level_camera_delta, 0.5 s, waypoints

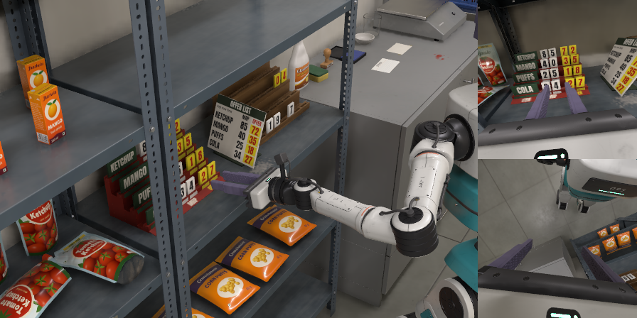R 714 694 1754, 0 100 0, -93 0 -37, 128. L -69 953 1413, -80 20 56, 57 0 82, 40. Base. Camera 1040, -1 53 85, 100 3 0

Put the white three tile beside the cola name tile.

R500500500 L502499501499500500500 B500500500
